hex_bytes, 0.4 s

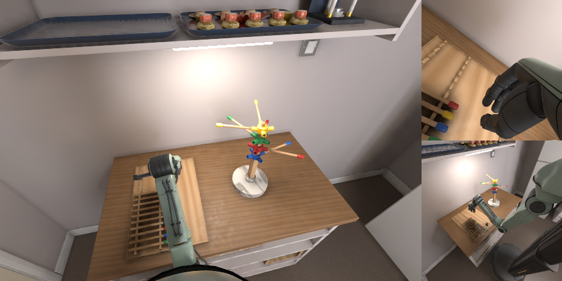R -173 688 485, 4 100 -2, -10 3 99, 13, tips 19 40 149, 31 72 150, 8 72 150, -13 48 80. Base. Head -11 43. Camera 821, 0 68 73, 100 0 0

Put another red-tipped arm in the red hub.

CB98BB9E993C8306FDE35800800800800800800800800800800800800800800800800800
